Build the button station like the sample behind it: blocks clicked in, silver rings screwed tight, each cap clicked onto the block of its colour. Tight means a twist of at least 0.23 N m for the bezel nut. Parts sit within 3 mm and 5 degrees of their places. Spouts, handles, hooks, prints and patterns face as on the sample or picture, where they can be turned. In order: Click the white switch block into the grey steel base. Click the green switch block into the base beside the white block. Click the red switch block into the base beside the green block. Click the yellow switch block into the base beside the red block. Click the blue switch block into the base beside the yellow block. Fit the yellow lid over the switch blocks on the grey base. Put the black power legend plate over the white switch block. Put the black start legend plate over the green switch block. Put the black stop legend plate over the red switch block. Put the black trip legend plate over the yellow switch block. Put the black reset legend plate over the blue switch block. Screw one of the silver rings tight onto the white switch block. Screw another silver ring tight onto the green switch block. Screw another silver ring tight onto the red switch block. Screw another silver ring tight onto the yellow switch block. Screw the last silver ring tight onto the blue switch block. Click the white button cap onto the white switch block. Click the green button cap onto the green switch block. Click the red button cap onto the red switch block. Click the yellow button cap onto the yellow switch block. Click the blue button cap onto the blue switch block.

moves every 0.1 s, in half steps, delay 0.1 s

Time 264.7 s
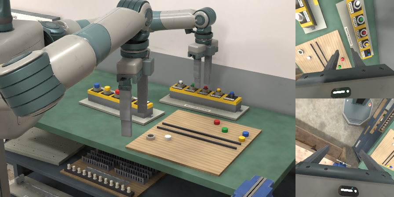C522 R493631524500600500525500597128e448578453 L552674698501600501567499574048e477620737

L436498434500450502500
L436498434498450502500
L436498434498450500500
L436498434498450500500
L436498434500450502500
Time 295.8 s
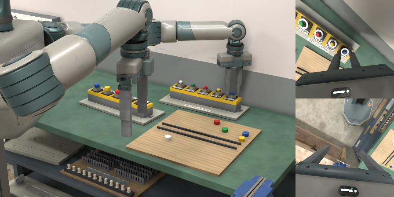C522 R493631524500600500525500597128e448578453 L585689713500600500598500521031e500623715

hold
hold
hold
L496488498
L496472498
L489450491
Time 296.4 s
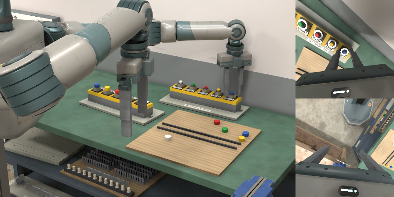C522 R493631524500600500525500597128e448578453 L585688713500600500598500519041e499622715

L474430475500498500500e488472517
L452426453e475472534
L430438431500496500500
L413458416500496500497
L404474405500496502500
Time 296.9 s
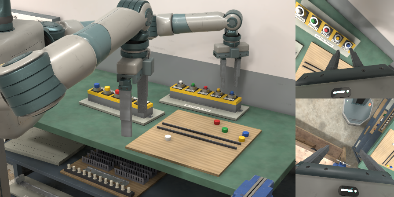C522 R493631524500600500525500597128e448578453 L580677707501600500598499520041e495618721

L401484400500496502500
L399492398
L399496398498496502500
L401498398498496502500e485498515
L399498398498496502500e491502507
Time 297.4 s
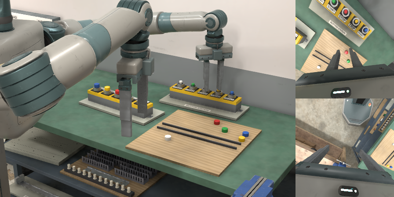C522 R493631524500600500525500597128e448578453 L560673687501600501597498523038e487619729

L399498398498496502500e498500502
L399498398498496502500
L401504398498496504500
L401512400498496504500
L403522401498496502500
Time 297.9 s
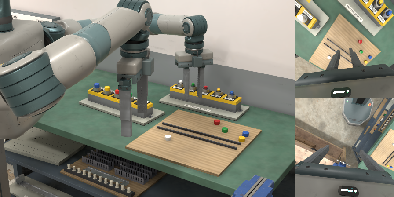C522 R493631524500600500525500597128e448578453 L540674667501600501597498526038e485619731

L406538405498496502500
L414558412
L428580429500498502500
L449594449500498502500
L467590469
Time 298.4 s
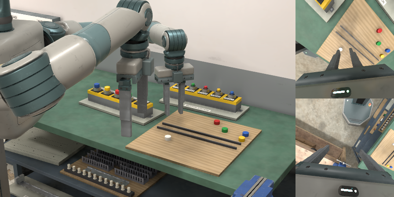C522 R493631524500600500525500597128e448578453 L521685647501600501596499528038e490626725

L483572484e503528492
L491546493
hold
hold
hold
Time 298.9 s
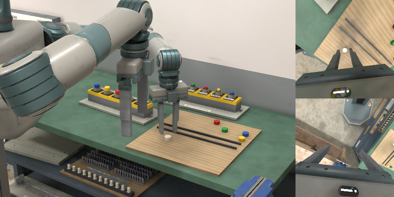C522 R493631524500600500525500597128e448578453 L518697644500600501596500529038e490630724

hold
L498512500
L498526498
L498534498
L498530498
L498518500
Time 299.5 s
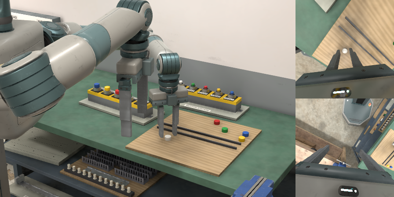C522 R493631524500600500525500597128e448578453 L518700644500600500596500529038e490631724

L498508500
hold
L498498500498500500461
L498498500
hold
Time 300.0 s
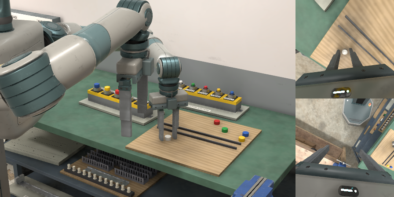C522 R493631524500600500525500597128e448578453 L518703644500600500596500529037e490633724

hold
hold
hold
L498480500
L498458502
L499424508
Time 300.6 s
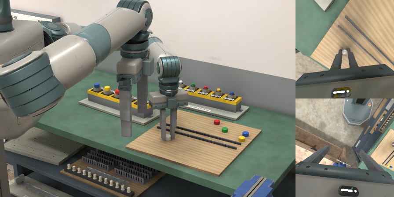C522 R493631524500600500525500597128e448578453 L518702644500600499596500529022e490632724

L502398516
L504384539
L508384563
L512402591
L516422612
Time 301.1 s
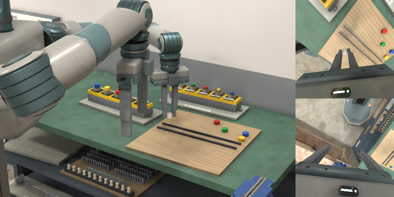C522 R493631524500600500525500597128e448578453 L520681651500600499596500529022e487624728

L518448628
L519466636
L521482639
L521492641
L521496641
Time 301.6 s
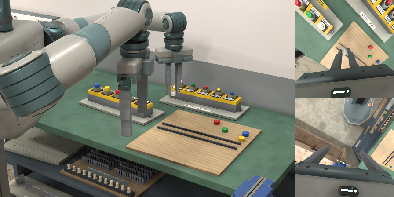C522 R493631524500600500525500597128e448578453 L524672678500600499596501529022e470617741

L521498641
L521498641
L521498641
L521498643
L521500643
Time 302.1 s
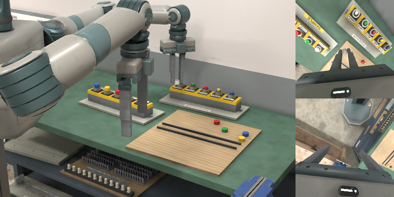C522 R493631524500600500525500597128e448578453 L529672708499600499596501529022e456614748

L521504641
L521512639
L520524628
L518534612
L511542577
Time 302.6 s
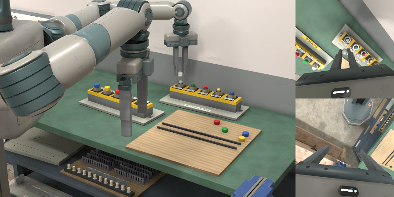C522 R493631524500600500525500597128e448578453 L534675737499600498596501529022e450612751

L506540543
L501528514
hold
L498502498
hold
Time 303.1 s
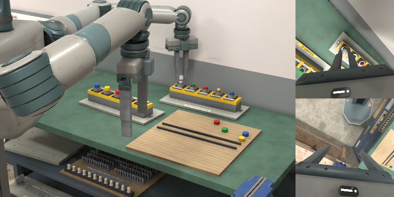C522 R493631524500600500525500597128e448578453 L535682744500600500596500529022e450613751

hold
L498506498
L500514496
L500518496
L498516498
hold
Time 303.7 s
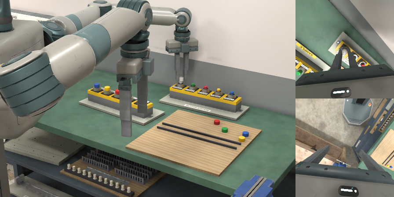C522 R493631524500600500525500597128e448578453 L536684744500600499596500529022e450613751

hold
hold
L498498498
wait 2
L498504498
L498512500
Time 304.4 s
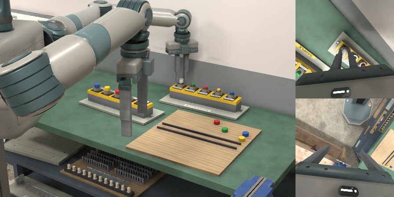C522 R493631524500600500525500597128e448578453 L536685744500600500596500529022e450613751

L498518500
L498520500
hold
hold
L498520500500500500500
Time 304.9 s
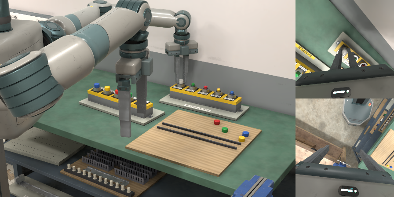C522 R493631524500600500525500597128e449578453 L535686744500600500596500529022e451614750

hold
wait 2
L498512500
L498504500
L498498500
L498494500
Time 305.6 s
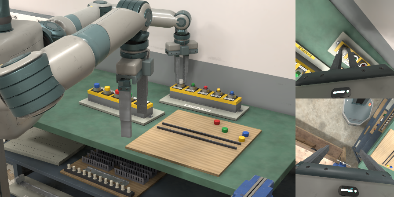C522 R493631524500600500525500597128e449578453 L535686744500600500596500529022e451614750

hold
hold
hold
L498492498500500500510
hold
L498494498
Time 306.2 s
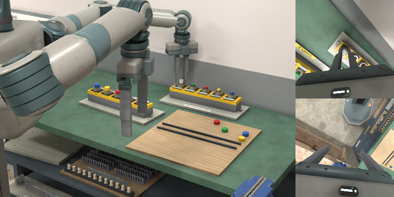C522 R493631524500600500525500597128e448578453 L535686744500600500596500529032e450614751

hold
L498488500
L498472498
L504450482
L516434453
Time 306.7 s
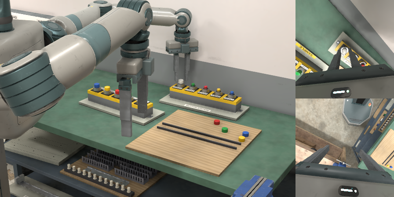C522 R493631524500600500525500597128e448578453 L536684744500600500596501529032e450613750

L531434421502500498507
Re504502502 L542448395e565508474
L550466378e577508467
L552480370
L555488366
